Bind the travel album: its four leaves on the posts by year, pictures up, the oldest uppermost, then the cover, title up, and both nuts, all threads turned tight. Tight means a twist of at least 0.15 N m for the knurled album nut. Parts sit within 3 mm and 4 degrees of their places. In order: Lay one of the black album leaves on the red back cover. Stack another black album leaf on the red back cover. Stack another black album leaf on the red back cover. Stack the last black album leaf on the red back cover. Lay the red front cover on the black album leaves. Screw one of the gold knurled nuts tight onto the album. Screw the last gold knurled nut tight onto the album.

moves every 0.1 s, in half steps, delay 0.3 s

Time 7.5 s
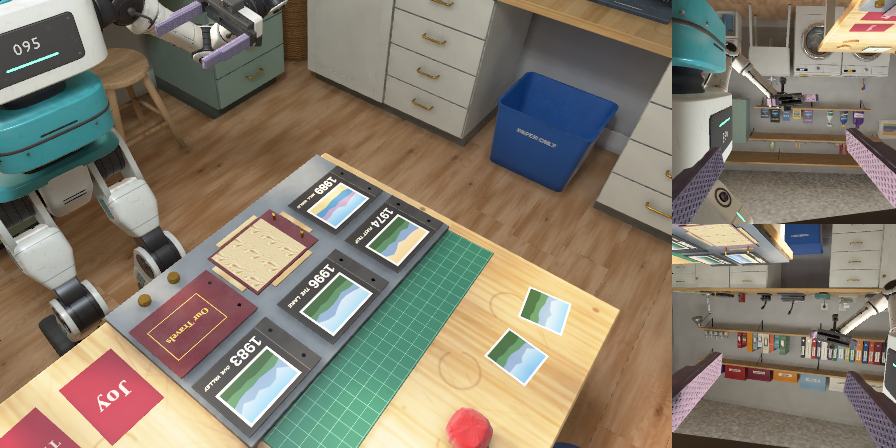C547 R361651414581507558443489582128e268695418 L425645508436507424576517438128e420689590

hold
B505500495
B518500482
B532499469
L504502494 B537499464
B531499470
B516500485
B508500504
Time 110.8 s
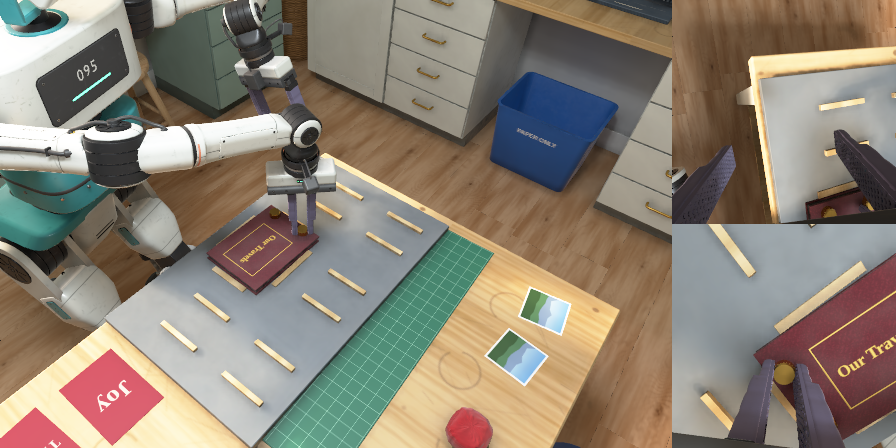C547 R489712443500600500400500490021e424632406 L481691498532594488574467441104e455641580

R501502497500616500500
R501502497500616500500
R499502498500616500500
R499502498500616500500
R499502498501616502500e501490506
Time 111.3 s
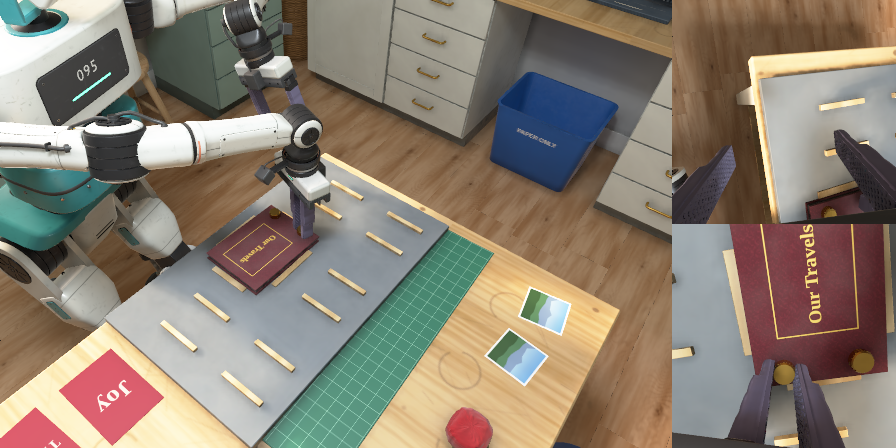C547 R489712442500600500445500584021e424631407 L481691498532594488574467441104e455641580

R499502498501616502500
R499502498500616500500
R499502498500616500500
R500502500500616500500
R500502500500616500500
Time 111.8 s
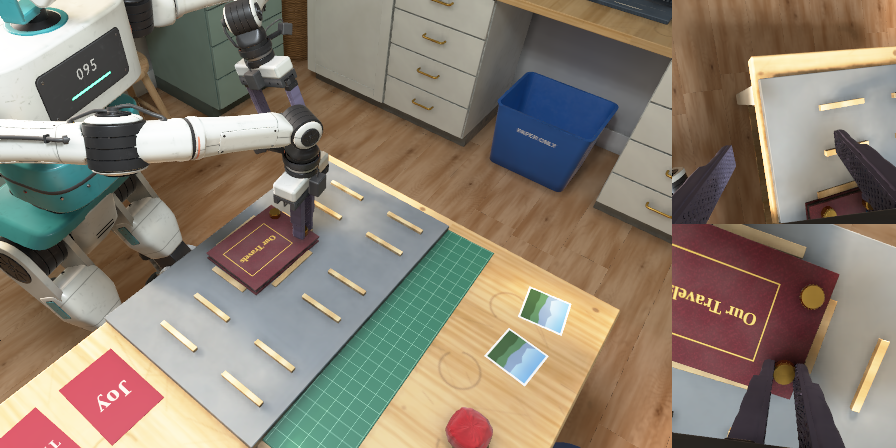C547 R489712442500600501558499582021e424629408 L481691498532594488574467441104e455641580

R500502500500616500500
R500502500500616500500
R500502500501616502500
R500502500501608502513
R500502500500568500500
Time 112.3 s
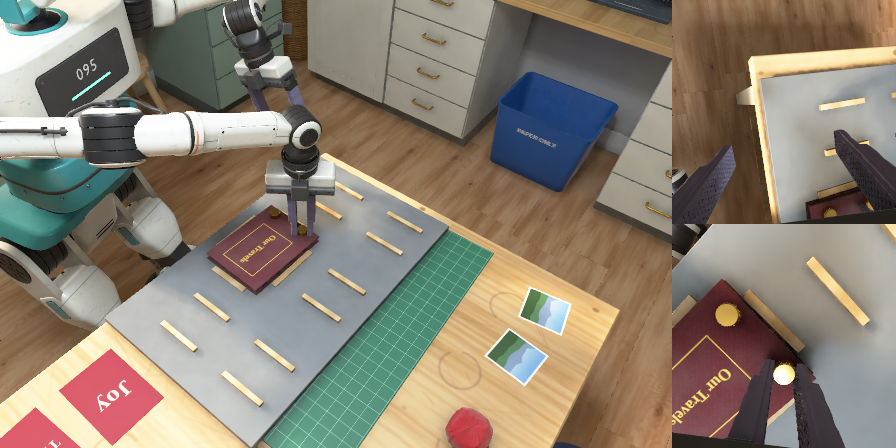C547 R489712442500600500599500486021e424626409 L480691498532594488574467441104e455641580

R500502500500524500500
hold
hold
R501500502
hold
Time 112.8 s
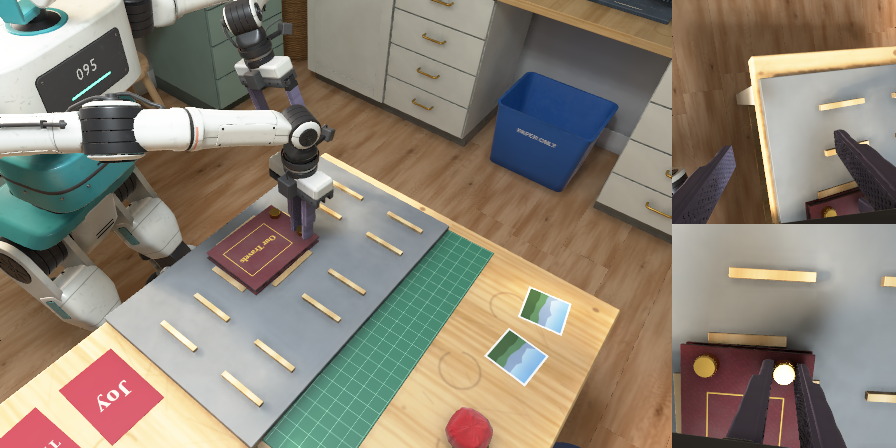C547 R489713442500600500572500430032e424625410 L481691498532594488574467441104e455641580

hold
hold
R500498500500450500500
R500498500500402500500
R501498497500384500500
R502498499500382500500
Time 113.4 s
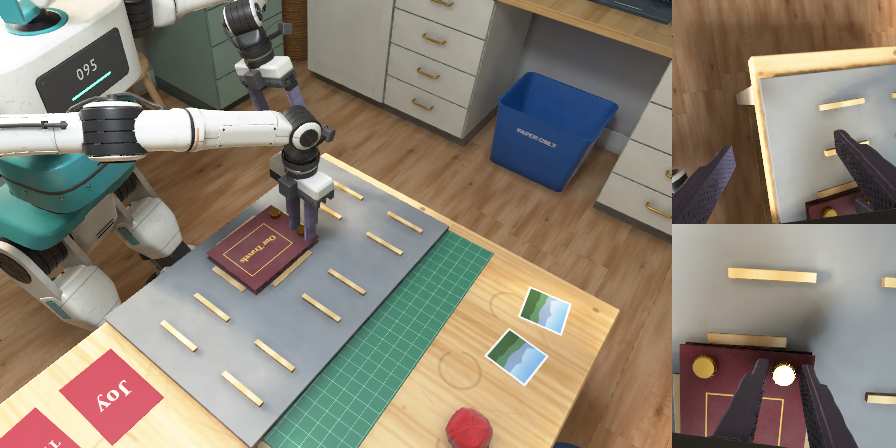C547 R489713442500600500572500431034e424625410 L481691498532594488574467441104e455641580

R502498499499382498500
R501500502499382498500
R501500502500382500500
R500500500500382500500
R500500500500382500500
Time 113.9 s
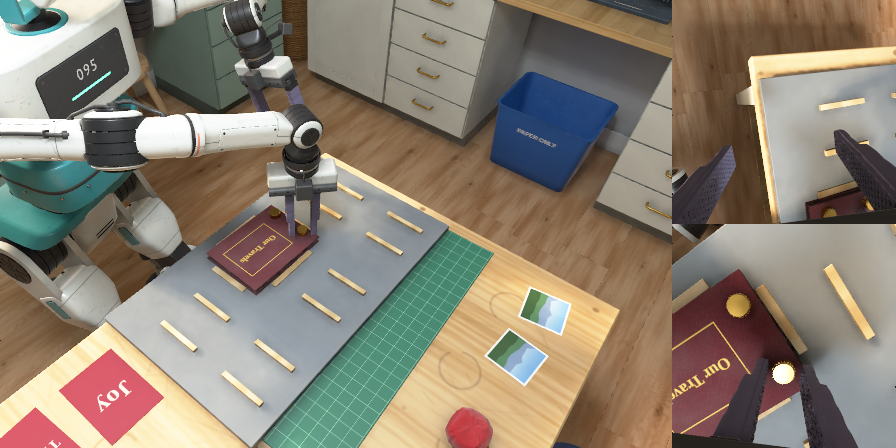C547 R489712442500600500597500525034e424628408 L481691498532594488574467441104e455641580

R500500500500382500500
R500500500500382500500
R500500500500382500500
R501500502500382500500
R501500502500384500500
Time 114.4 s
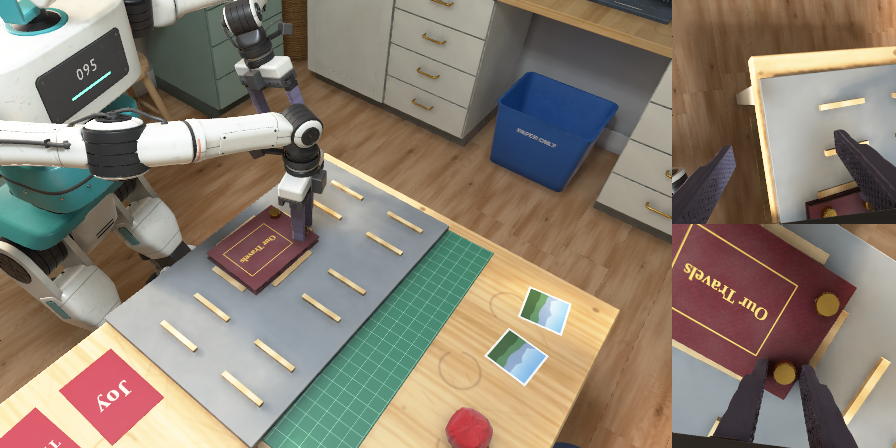C547 R489712442500600500520500598034e424630407 L481691498532594488574467441104e455641580

R499500503502384499500
R500500500500382500500
R500500500500382500500
R500500500500382500500
R497502499500382500500
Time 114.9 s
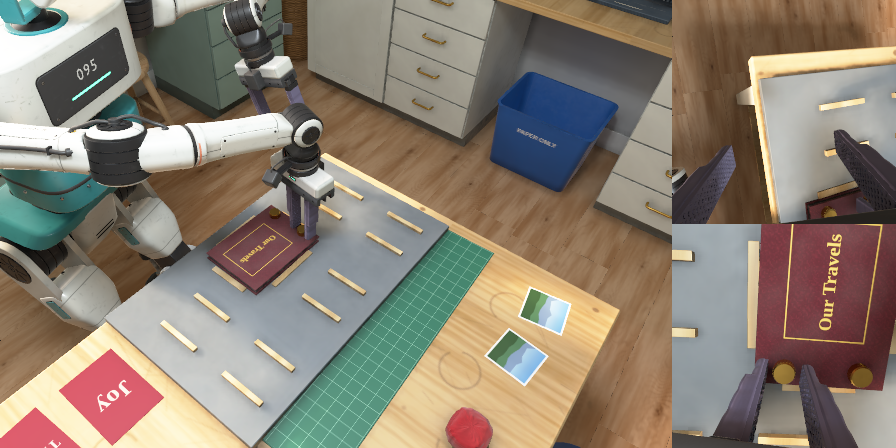C547 R489712442500600500422500562034e424632406 L481691498532594488574467441104e455641580

R498500501500382500500
R500500500500382500500
R500500500500382500500
R499500498500382500500
R499500498500382500500
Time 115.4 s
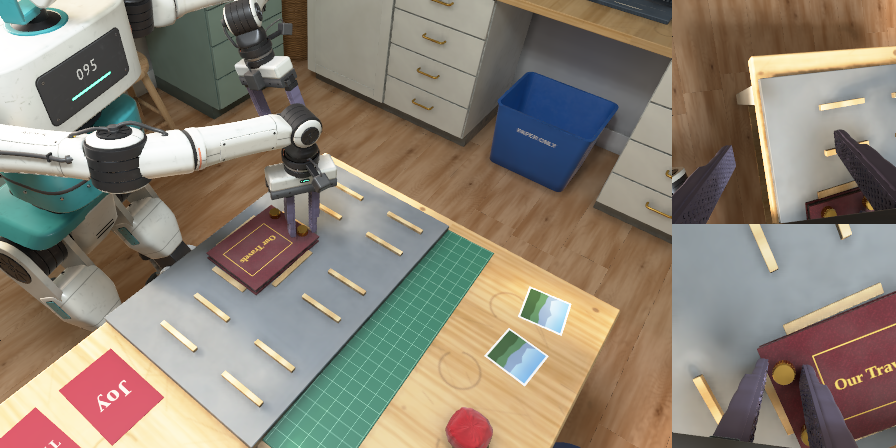C547 R489712442500600500405500468034e424634406 L481691498532594488574467441104e455641580

R499500498500382500500
R500500500500390500466
R500500500500432500500
R500500500500476500500
hold
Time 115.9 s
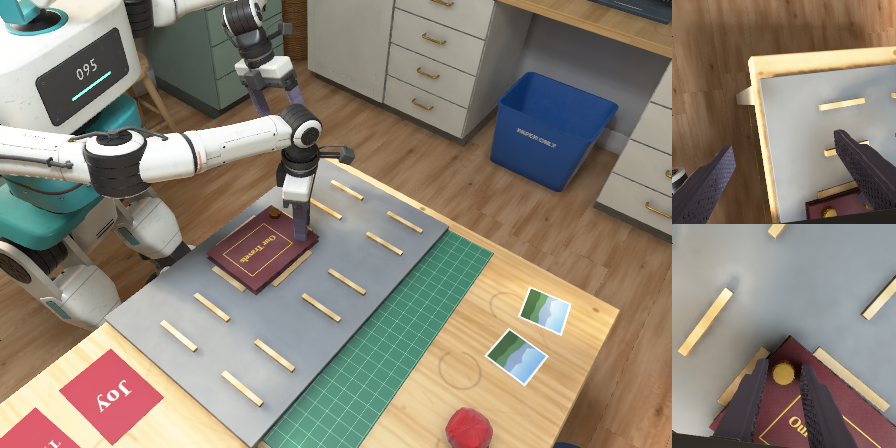C547 R489712442500600501498501400034e424636405 L481691498532594488574467441104e455641580

hold
hold
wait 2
R500502500500550500500
R500502500500598500500e502488504
R500502500500616500500
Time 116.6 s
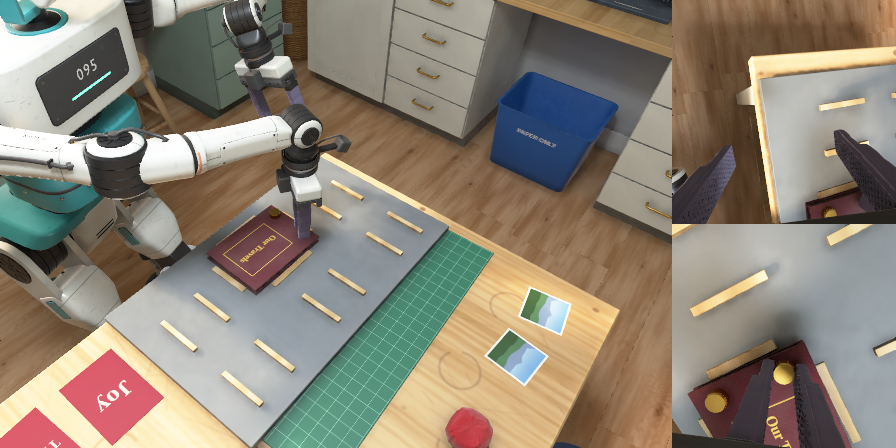C547 R489712442500600501528501404022e424636405 L481691498532594488574467441104e455641580

R500504500498618501500
R500504500500618500500
R500504500500618500500
R502504499500618500500
R502504499500618500500
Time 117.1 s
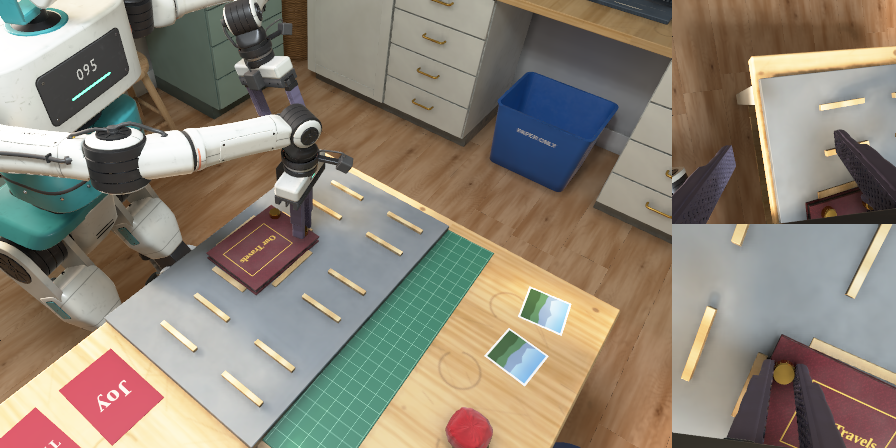C547 R489712442500600500450500413022e424634406 L480691498532594488574467441104e455641580

R502504499500618500500
R502504499500618500500
R502504499500618500500
R502504499500618500500
R502504499500618500500
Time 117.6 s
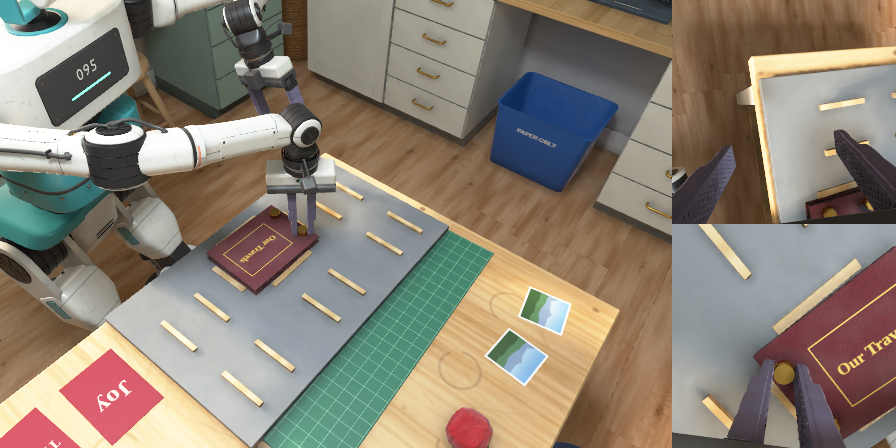C547 R489712442500600500400500505022e424633406 L480691498532594488574467441104e455641580

R502504499502618499500
R502504499502618499500
R502504499500618500500
R499504498501618502500
R499504498500618500500e500488504
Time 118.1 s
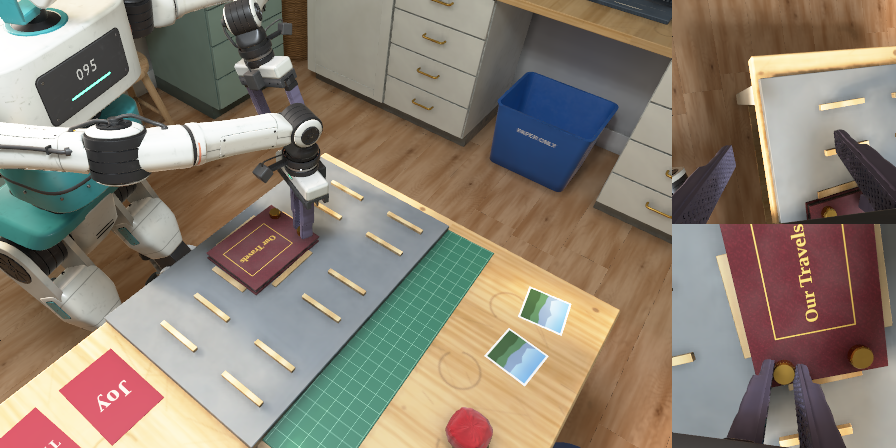C547 R489712442500600500460500592022e424632407 L480691498532594488574467441104e455641580

R500504500500618500500
R500504500500618500500
R500504500500618500500
R500504500500618500500
R500504500500618500500
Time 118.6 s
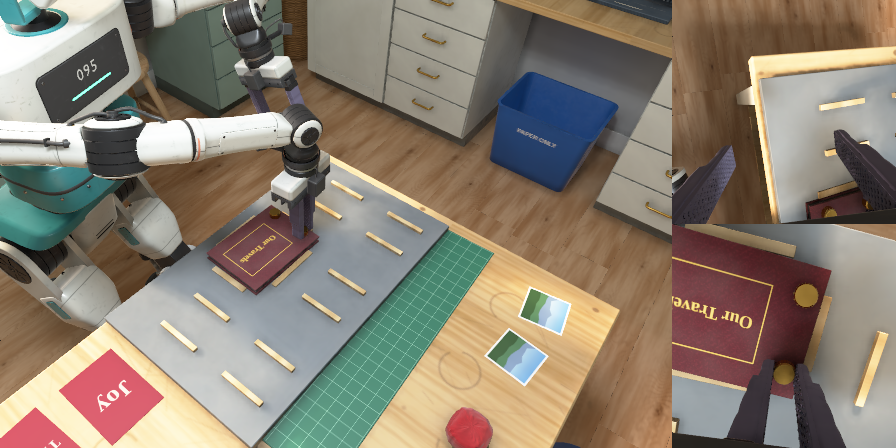C547 R489712442500600500556500583022e424630408 L480691498532594488574467441104e455641580

R500504500500618500500
R500504500500616500500
R500504500500608500513
R500504500500570500500
hold
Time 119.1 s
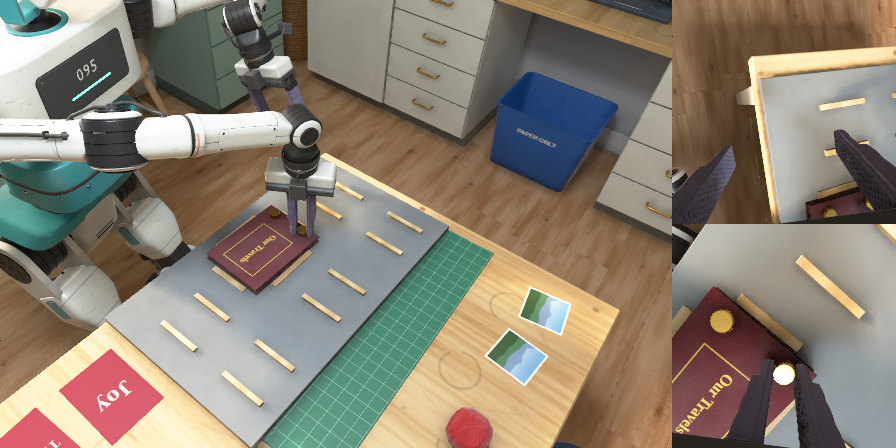C547 R489712442500600500599500487022e424627409 L480691498532594488574467441104e455641580

hold
hold
hold
hold
hold
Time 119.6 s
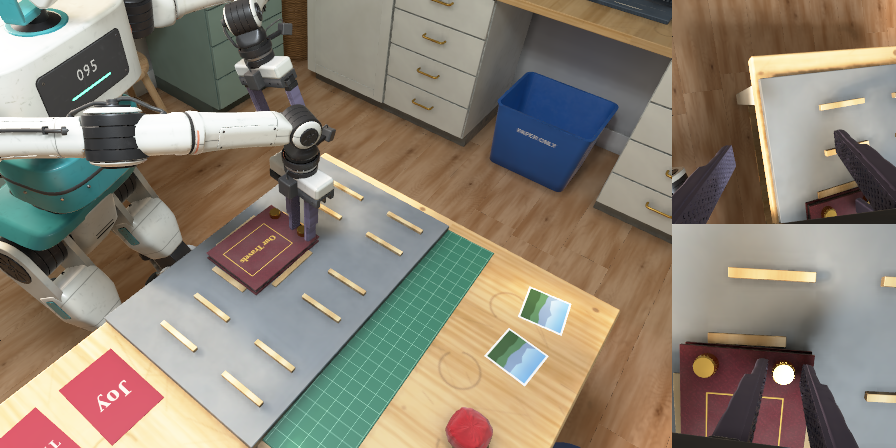C547 R489713442500600500572500431035e424627409 L481691498532594488574467441104e455641580

R500498500500452500500
R500496500500402500500
R502498499500382500500
R502498499500382500500
R500500500500382500500
R500500500500382500500
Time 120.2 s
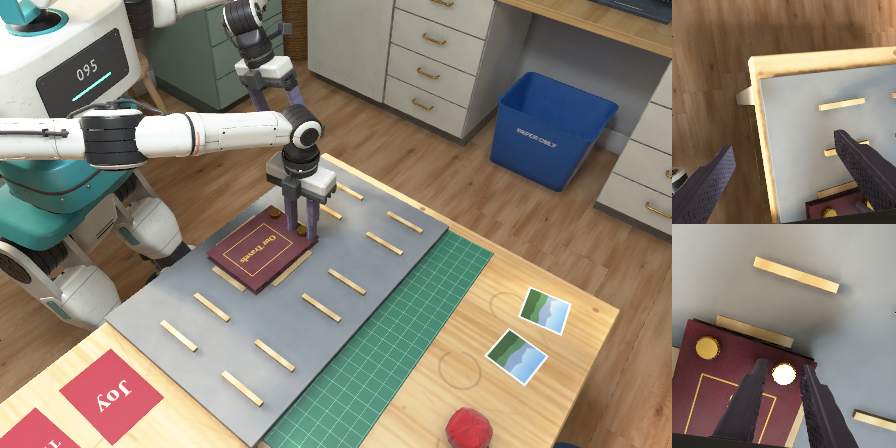C547 R489712442500600500592500460035e424627409 L481691498532594488574467441104e455641580

R500500500500382500500
R502500499500382500500
R503500501500382500500e497502499
R501500502502382499500
R501500502500382500500
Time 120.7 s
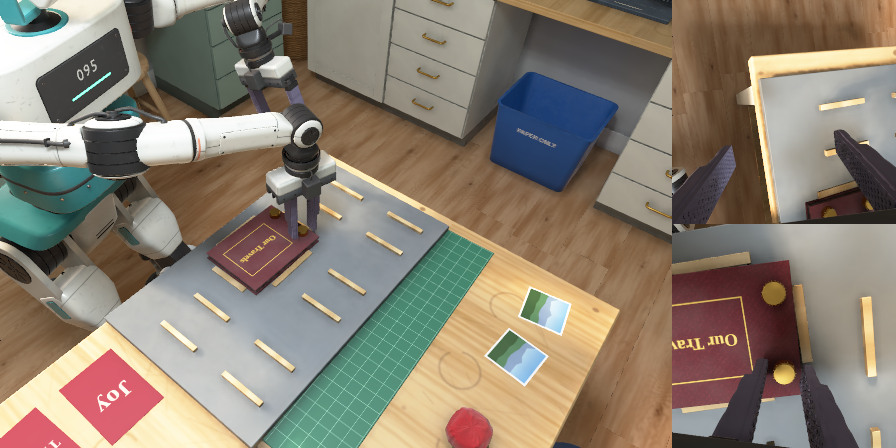C547 R489712442500600500583500556035e424630408 L481691498532594488574467441104e455641580

R500500500500382500500
R499500503500382500500
R498500501500382500500
R500500500500382500500
R500500500502382499500
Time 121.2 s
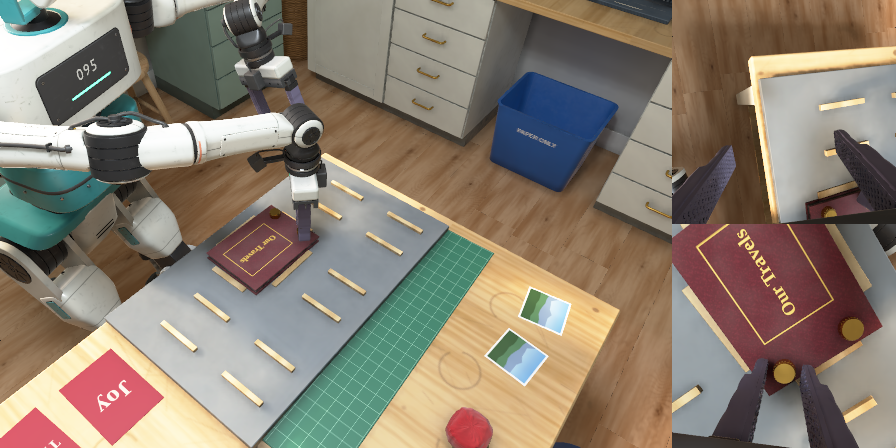C547 R489712442500600500487500599035e424632407 L481691498532594488574467441104e455641580

R500500500500382500500
R498502501500382500500
R498500501500382500500
R499500498500382500500
R499500498500382500500
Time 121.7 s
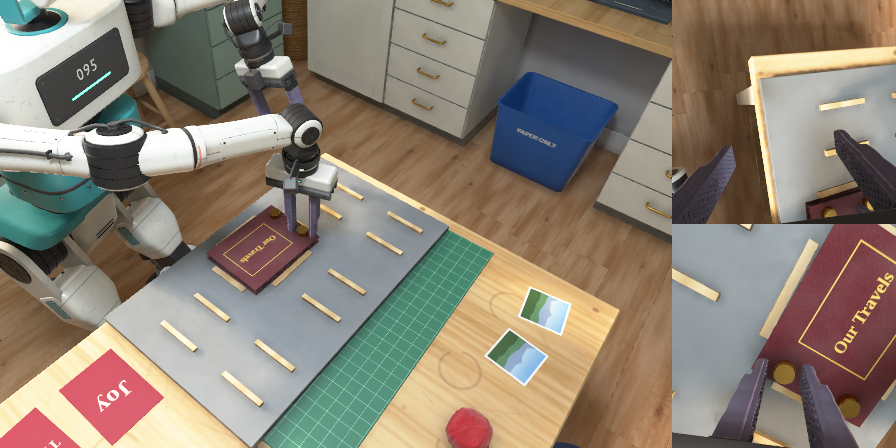C547 R489712442500600500402500521035e424633406 L481691498532594488574467441104e455641580

R500500500500382500500
R500500500500382500500
R500500500500382500500
R499500498500382500500
R499500498500390500465
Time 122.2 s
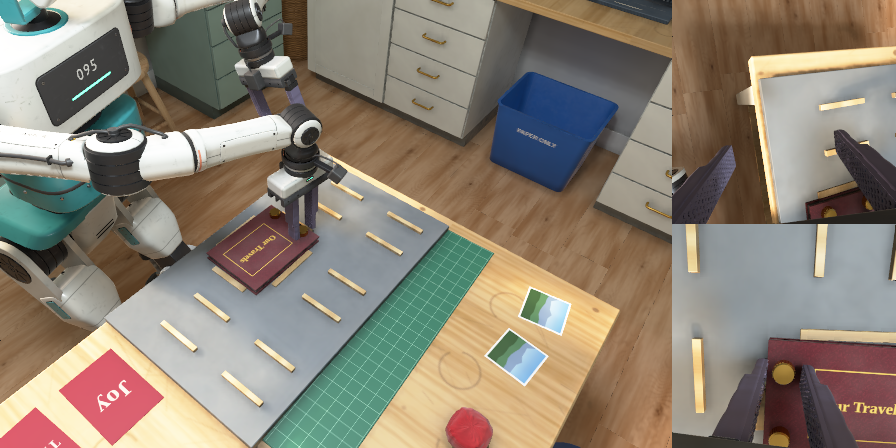C547 R489712442500600500437500422035e424635405 L481691498532594488574467441104e455641580

R500500500500430500500
hold
hold
R500500500499500498500
hold
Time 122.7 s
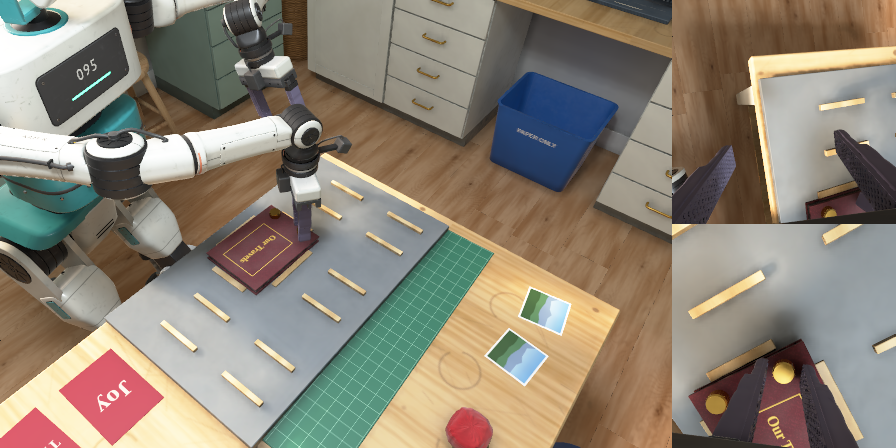C547 R489712442500600501528501404035e424636405 L481691498532594488574467441104e455641580

hold
hold
R500502500500550500500
R500502500500598500500e503490505
R500502500500616500500
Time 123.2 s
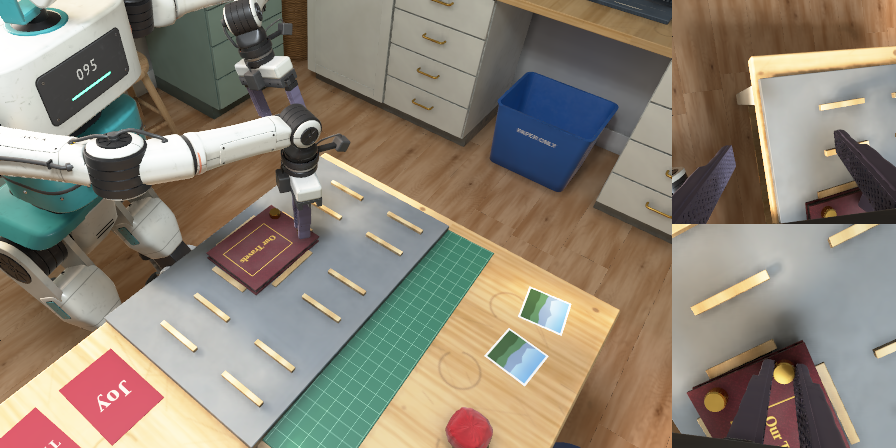C547 R489712442500600500530500404022e424636405 L481691498532594488574467441104e455641580

R500504500501618502500
R500504500501618502500
R500504500500618500500
R502504499500618500500
R502504499500618500500
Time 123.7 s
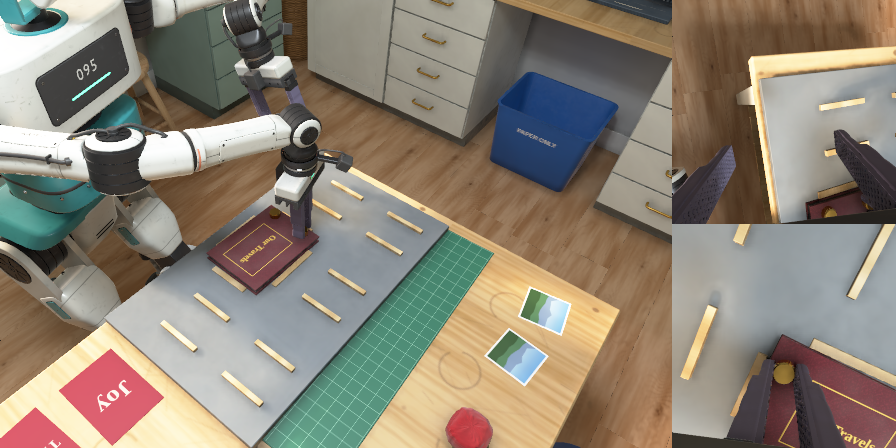C547 R489712442500600500452500412022e424635405 L480691498532594488574467441104e455641580

R502504499500618500500
R502504499500618500500
R502504499500618500500
R502504499500618500500
R502504499500620500500
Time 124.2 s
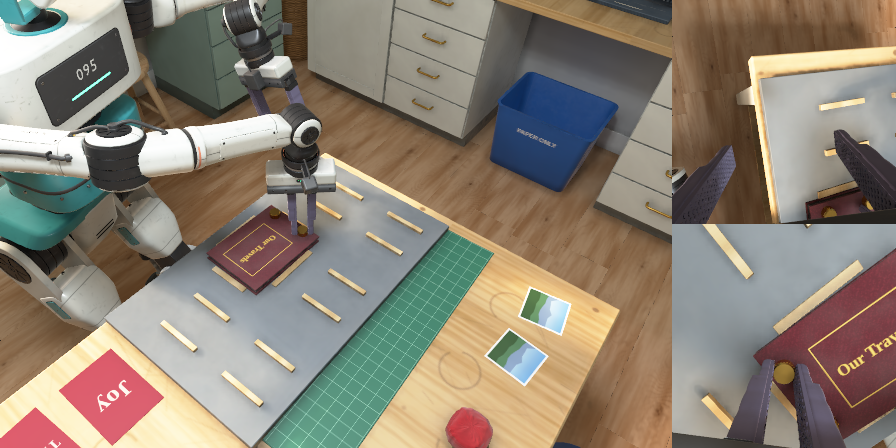C547 R489712442500600500400500504022e424634406 L480691498532594488574467441104e455641580

R502504499502620499500e501490502
R502504499502618499500
R500504500500618500500
R499504498501618502500
R499504498501618502500
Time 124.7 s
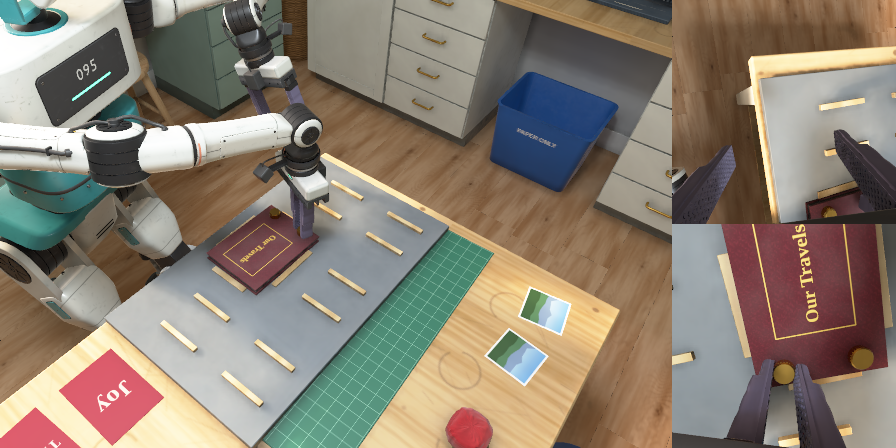C547 R489712442500600500459500591022e424632407 L480691498532594488574467441104e455641580

R500504500500618500500
R500504500500618500500
R500504500500618500500
R499504498500618500500
R500504500500618500500
